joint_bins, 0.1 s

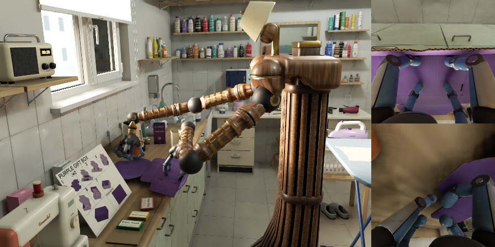R joints 18 71 -78 42 87 -72 -74, 911 -115 912, 7 35 -93, -5 94 35, 14, tips 0 0 178, 34 0 132, 0 34 132, -34 0 132. L joints 36 57 -98 119 39 -97 37, 576 20 908, 30 0 -95, -68 70 -22, 88, tips 0 53 178, 55 -1 178, 0 -55 179, -55 0 179. Torso joints 405. Base. Camera 175 1763 1631, 18 -96 -23, -98 -18 -3

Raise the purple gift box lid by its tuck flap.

126 129 128 125 128 127 128 18 128 128 128 128 128 128 128 128 128 128 128 128 128 128 128 128 128 128 128 120 128 128 128 128 128 128 128 128 128 128 128 128 128 128 128 128
